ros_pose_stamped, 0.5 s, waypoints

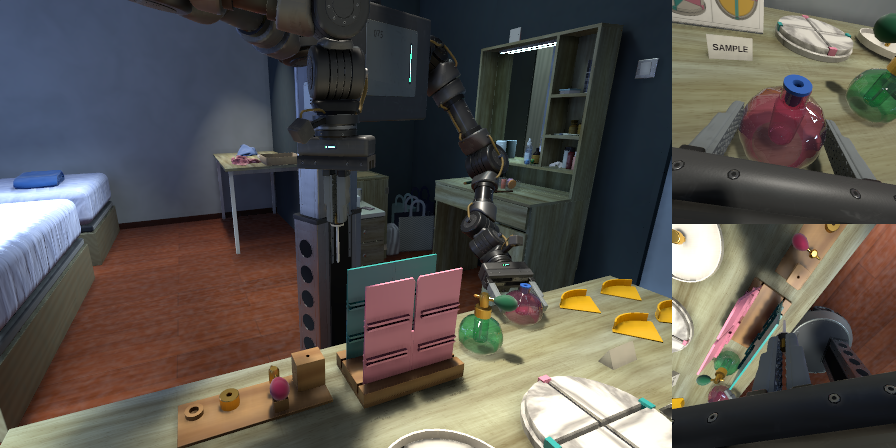R 351 -430 307, 1 0 -100, -91 -42 0, 6. L 518 -2 34, 69 -62 -37, -67 -74 0, 84. Base. Camera 749 -831 462, -68 68 -29, 71 70 -1
right_pose: {position: {x: 0.3506, y: -0.4300, z: 0.3070}, orientation: {x: -0.843, y: 0.538, z: -0.003, w: 0.000}}
right_gripper: {position: 0.0062}
left_pose: {position: {x: 0.5179, y: -0.0023, z: 0.0339}, orientation: {x: 0.772, y: -0.295, z: 0.525, w: 0.202}}
left_gripper: {position: 0.0836}
base: {forward: 0.0000, left: 0.0000, turn_left: 0.000}

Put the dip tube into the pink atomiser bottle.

right_pose: {position: {x: 0.4199, y: -0.2552, z: 0.3180}, orientation: {x: -0.960, y: 0.281, z: -0.006, w: -0.001}}
right_gripper: {position: 0.0000}
left_pose: {position: {x: 0.5180, y: -0.0022, z: 0.0339}, orientation: {x: 0.773, y: -0.296, z: 0.524, w: 0.201}}
left_gripper: {position: 0.0737}
base: {forward: -0.0001, left: 0.0000, turn_left: 0.000}
